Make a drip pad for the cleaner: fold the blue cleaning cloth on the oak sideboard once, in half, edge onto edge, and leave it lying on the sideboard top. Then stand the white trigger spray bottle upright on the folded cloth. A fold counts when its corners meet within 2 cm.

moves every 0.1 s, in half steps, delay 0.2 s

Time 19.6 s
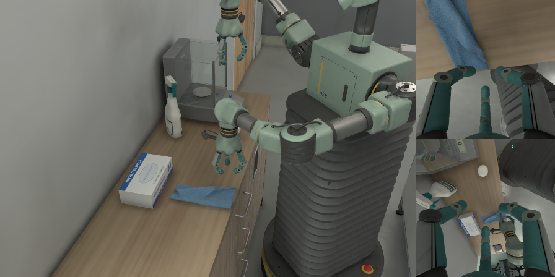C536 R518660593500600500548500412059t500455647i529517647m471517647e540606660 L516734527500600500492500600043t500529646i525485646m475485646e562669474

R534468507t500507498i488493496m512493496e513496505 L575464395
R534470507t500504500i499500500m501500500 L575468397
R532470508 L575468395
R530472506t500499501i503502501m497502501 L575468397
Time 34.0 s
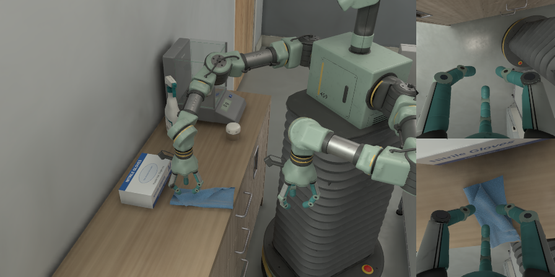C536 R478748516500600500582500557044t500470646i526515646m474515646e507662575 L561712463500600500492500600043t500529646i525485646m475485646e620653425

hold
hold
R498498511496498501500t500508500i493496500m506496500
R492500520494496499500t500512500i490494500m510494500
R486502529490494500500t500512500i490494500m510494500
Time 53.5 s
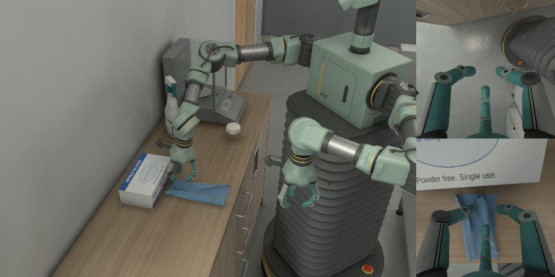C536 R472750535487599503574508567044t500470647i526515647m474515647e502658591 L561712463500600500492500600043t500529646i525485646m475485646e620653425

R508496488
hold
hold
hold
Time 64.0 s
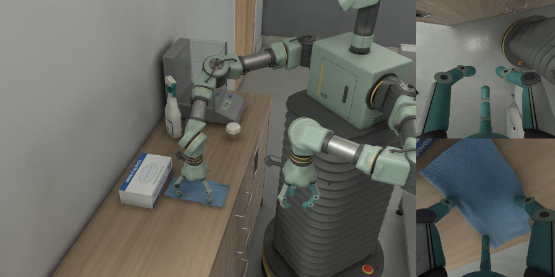C536 R487757521501600505598498522112t500436647i555532647m445532647e506667579 L561712463500600500492500600043t500529646i525485646m475485646e620653425

hold
hold
hold
Rt500500501
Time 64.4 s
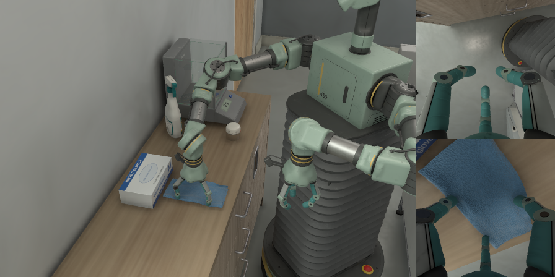C536 R486758519501600505598498522112t500436646i555532647m445532647e507668577 L561712463500600500492500600043t500529646i525485646m475485646e620653425

hold
R502496502t500505501i497498500m503498500
R502490502t500512500i490494500m510494500
R501478504
R500452508498494500500t500508500i490494500m510494500
R496426519496488501500t500504500i496498500m504498500
R488412541496482501500t500504500i496498500m504498500
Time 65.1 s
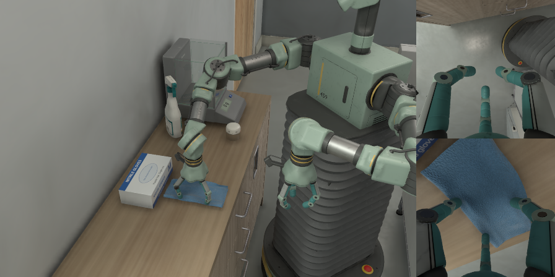C536 R486757519501600505598498522094t500445647i548528647m452527647e506667577 L561712463500600500492500600043t500529646i525485646m475485646e620653425

R481414565496478501500t500499500i493496499m508496499
R471430588496478501500t500515498i474485494m526485494
R467448601496478499500t500505499i495497499m505497499
R467462599496480499500t500499500i507504501m492505501
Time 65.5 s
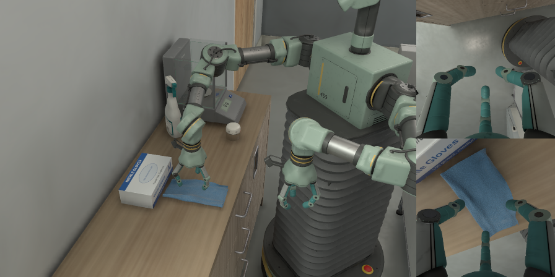C536 R484743525500600503595499531081t500450647i541524647m459524647e504657586 L561712463500600500492500600043t500529646i525485646m475485646e621653425

R473472587496482499500t500494501
R483482557498488500500
hold
hold
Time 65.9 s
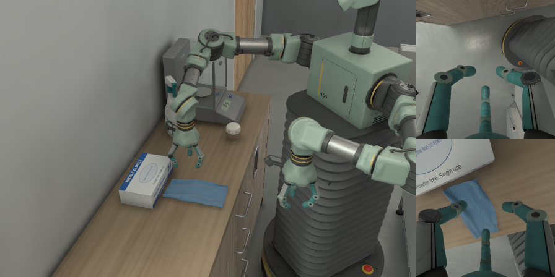C536 R479736541500600500590500543075t500453647i538522646m462522646e502651603 L561712463500600500492500600043t500529646i525485646m475485646e621653425

hold
Ri501500500
hold
R501484506500492500500
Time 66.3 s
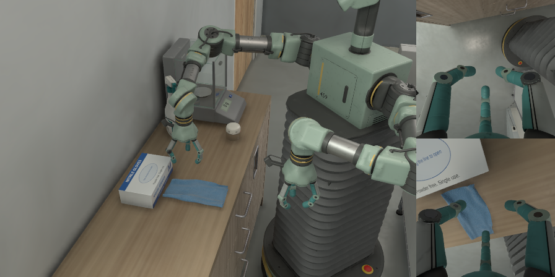C536 R478735544500600500589500545079t500452647i541524646m459524646e502650606 L561712463500600500492500600043t500529646i525485646m475485646e620653425

R498460513500480500500
R496440521500466500500
R494430532500458500500
R494432542500456500500
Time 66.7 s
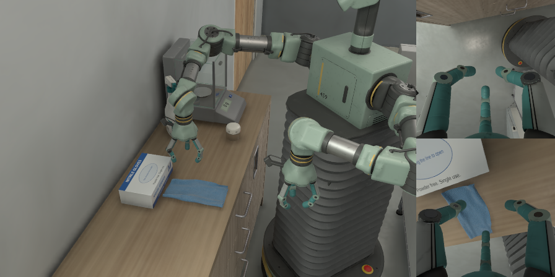C536 R477734544500600500588500547080t500452647i541524646m459524646e502649607 L561712463500600500492500600043t500529646i525485646m475485646e620653425

R492436549500456500500
R490440553500456500500
R491442555500456500500
R491442555500456500500
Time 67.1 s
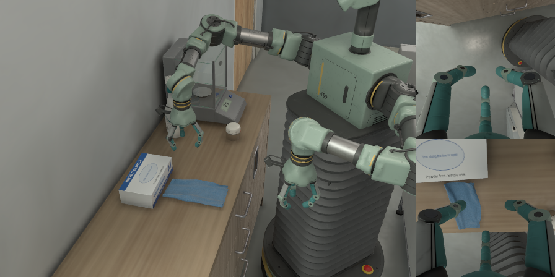C536 R476721551500600500572500570080t500452647i541524646m459524646e503641613 L561712463500600500492500600043t500529646i525485646m475485646e620653425

R489442557500456500500
R489444557500454500500
R489444557502454500500
R489444557502454500500
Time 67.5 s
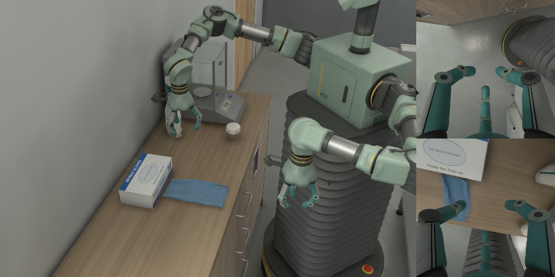C536 R474712560499600500551501586080t500452647i541524646m459524646e506636622 L561712463500600500492500600043t500529646i525485646m475485646e620653425

R489442555500456500500
R489444557500456500500
R489444555500456500500
R489446557502456500500e514488530
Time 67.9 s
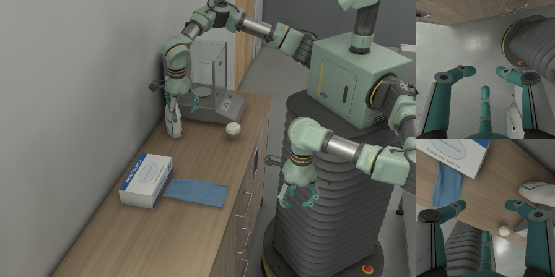C536 R472703569500600500528500596080t500452647i541524646m459524646e509631630 L561712463500600500492500600043t500529646i525485646m475485646e620653425

R490448559502456500500
R488450562500454500500
R489456566500454500500e513500534
R487462568500454500500e511504534
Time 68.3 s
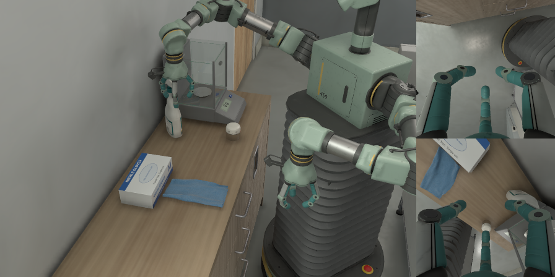C536 R469694579500600500502500600080t500452647i541524646m459524646e512628637 L561712463500600500492500600043t500529646i525485646m475485646e620653425

R486470572500456500500e511506534
R484476573500456500500e511510533
R485484575502456500500e510514531
R487490576502454500500
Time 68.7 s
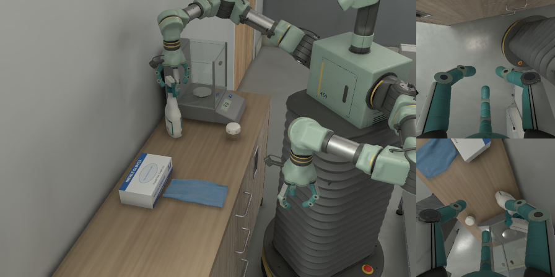C536 R467687591500600500474500597080t500452647i541524646m459524646e515628644 L561712463500600500492500600043t500529646i525485646m475485646e620653425

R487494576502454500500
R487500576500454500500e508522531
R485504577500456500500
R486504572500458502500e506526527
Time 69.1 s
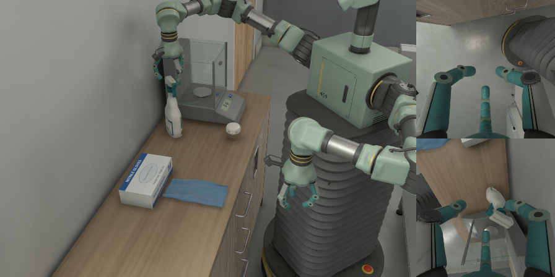C536 R464684605500600500446500584080t500452647i541524646m459524646e518630651 L561712463500600500492500600043t500529646i525485646m475485646e620653425

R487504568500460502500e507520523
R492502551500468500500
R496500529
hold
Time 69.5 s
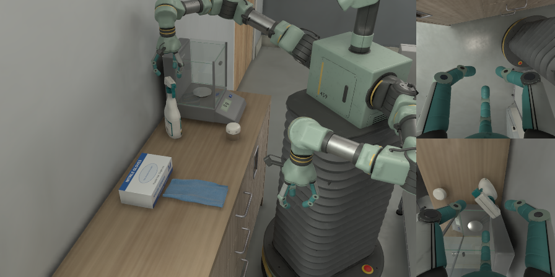C536 R461686618500600500427500568080t500452647i541524646m459524646e520634657 L561712463500600500492500600043t500529646i525485646m475485646e620653425

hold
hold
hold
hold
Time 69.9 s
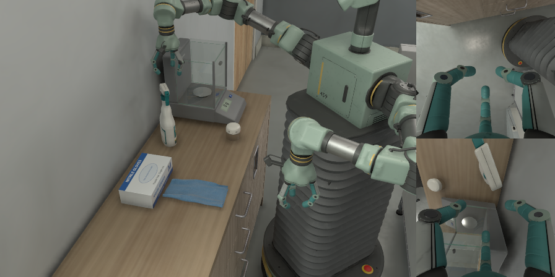C536 R460686622500600499421501562080t500452647i541524646m459524646e520635658 L561712463500600500492500600043t500529646i525485646m475485646e620653425

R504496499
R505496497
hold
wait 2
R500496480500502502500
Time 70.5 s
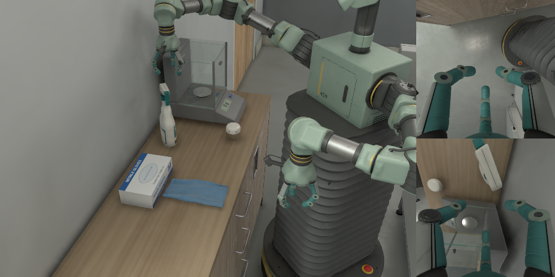C536 R460686622500600500421500562080t500452647i541524646m459524646e521635658 L561712463500600500492500600043t500529646i525485646m475485646e620653425

R496496458500504502500
R491496435500506500500
R487496427500508500500
R488498433500508500500
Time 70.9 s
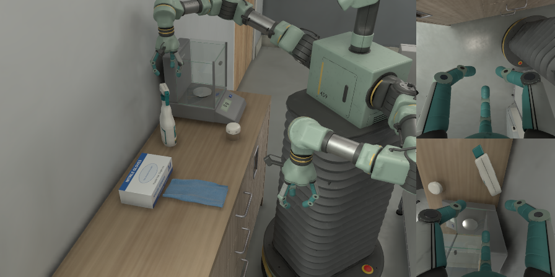C536 R459686618500600500422500563080t500452647i541524646m459524646e520634656 L561712463500600500492500600043t500529646i525485646m475485646e620653425

R491496447500508500500
R498498470
hold
hold
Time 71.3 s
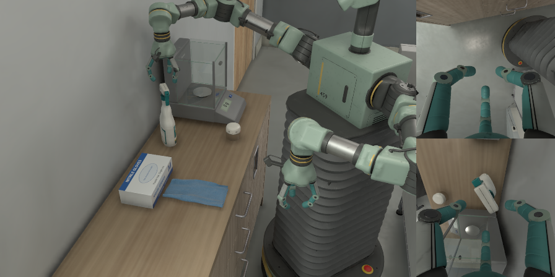C536 R457686607500600500425500567080t500452647i541524646m459524646e515633648 L561712463500600500492500600043t500529646i525485646m475485646e620653425

hold
hold
R502516498500498502500t500504500i496498500m503498500
R503538495500496502500t500505500m504497500
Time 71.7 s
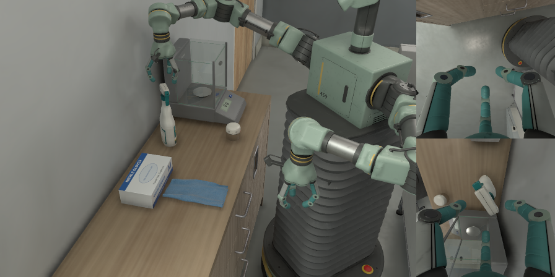C536 R457686606500600500426500567080t500452647i541524646m459524646e515633647 L561712463500600500492500600043t500529646i525485646m475485646e620653425

R503570495500496500500t500505500i496498500m504497500
R502590498t500505500i496498500m504497500
R500596500t500505500i496498500m504498500
R498588500t500506500i496498500m504498500
